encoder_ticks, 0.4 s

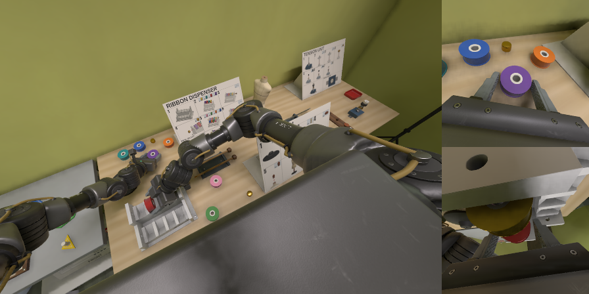R joints 63 8 -105 97 -27 -20 61, 386 143 95, 1 70 -72, -99 -7 -9, 69. L joints 56 23 -111 68 14 -21 -96, 665 107 18, 73 -42 -54, -49 -87 0, 64. Torso joints 854. Base. Camera 115 -31 738, 51 -25 -83, -44 -90 0
2765,2140,853,3152,1746,1822,2747,69,2689,2305,782,2819,2204,1806,953,64,854,0,0,2048

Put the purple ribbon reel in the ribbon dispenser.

2766,2140,855,3154,1743,1822,2750,72,2690,2308,781,2824,2204,1803,952,46,854,0,0,2048
